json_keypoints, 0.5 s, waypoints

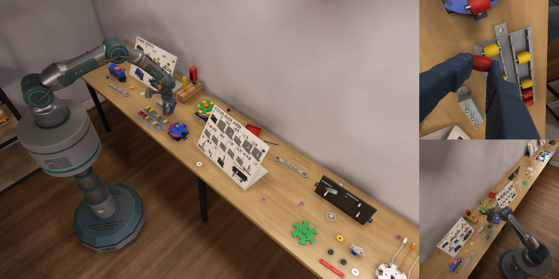R 243 -560 905, 0 18 -98, -5 98 18, 23. Base. Camera -1134 -636 2235, 64 -10 -77, -16 -99 -1
{"arm": {"points": [243.6, -581.0, 1023.6, 244.4, -580.9, 901.6, 242.5, -538.4, 909.3]}, "base": [0.0, 0.0, 0.000]}

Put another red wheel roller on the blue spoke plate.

{"arm": {"points": [176.2, -650.3, 1026.1, 180.3, -640.9, 906.1, 188.0, -622.4, 909.6]}, "base": [0.1, 0.1, 0.000]}
